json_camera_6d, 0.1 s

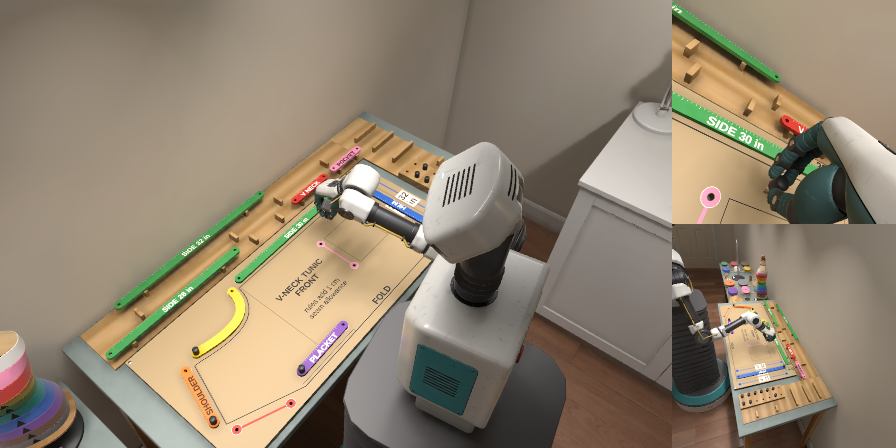R -23 -29 1588, -3 64 77, -68 -57 45, 8, tips 15 36 124, 24 57 125, 6 59 125, -10 42 56, -22 42 51. Base. Camera 1248, 0 -66 -75
{"arm": {"position": [-0.023, -0.029, 1.588], "rotation": [-0.731, 0.507, -0.456, -0.681, -0.575, 0.454], "gripper": 0.008, "thumb": [0.015, 0.036, 0.124], "index": [0.024, 0.057, 0.125], "middle": [0.006, 0.059, 0.125], "ring": [-0.010, 0.042, 0.056], "little": [-0.022, 0.042, 0.051]}, "base": [0.000, 0.000, 0.000]}

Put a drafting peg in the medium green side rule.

{"arm": {"position": [-0.071, -0.005, 1.566], "rotation": [-0.636, 0.573, -0.516, -0.771, -0.503, 0.391], "gripper": 0.000, "thumb": [0.016, 0.046, 0.120], "index": [0.023, 0.053, 0.124], "middle": [0.006, 0.055, 0.123], "ring": [-0.011, 0.042, 0.056], "little": [-0.021, 0.041, 0.051]}, "base": [0.000, 0.000, -0.001]}
